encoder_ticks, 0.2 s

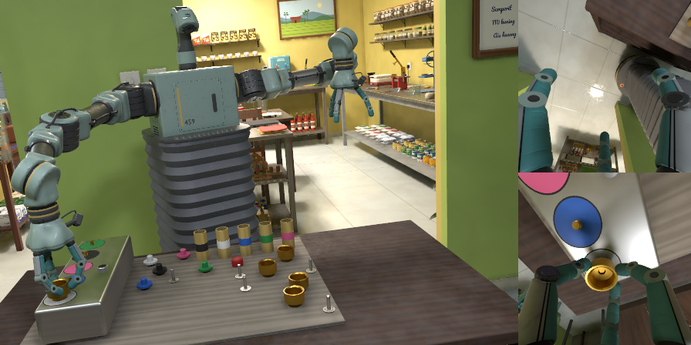R joints 85 45 -103 36 -105 92 129, 585 -523 125, 0 1 -100, 97 25 0, 40, tips 0 -32 147, 18 16 145, -11 26 144. L joints 115 88 -90 124 -129 142 -74, 304 440 337, 0 -1 -100, 53 -85 0, 142, tips 0 82 147, 71 -41 147, -71 -41 147. Torso joints 430. Base. Camera 1654 -521 561, -88 41 -23, 44 89 -10
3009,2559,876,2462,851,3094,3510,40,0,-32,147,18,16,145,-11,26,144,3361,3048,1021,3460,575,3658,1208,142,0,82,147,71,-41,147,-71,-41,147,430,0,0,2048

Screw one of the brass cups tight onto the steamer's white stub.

3040,2577,863,2504,835,3111,3494,44,0,-36,147,19,17,144,-15,25,144,3361,3048,1021,3460,575,3658,1208,142,0,82,147,71,-41,147,-71,-41,147,430,0,0,2048
